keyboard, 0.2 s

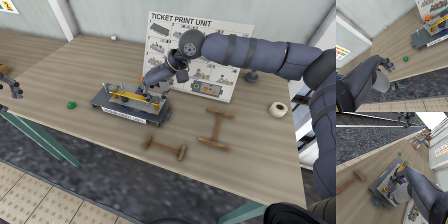R -44 412 399, 0 100 -1, -99 0 11, 21, tips 15 30 123, 24 66 125, 6 67 124, -9 40 58, -21 40 53. L -481 355 337, 0 100 0, -11 0 -99, 37, tips 15 -21 124, 24 -73 125, 6 -73 125, -10 -41 66, -21 -39 60. Base. Head -14 50. Camera 1376, -1 77 63, 100 1 0

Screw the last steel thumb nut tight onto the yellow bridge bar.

R> d1 s1 e10 x15 little 0 1 -1
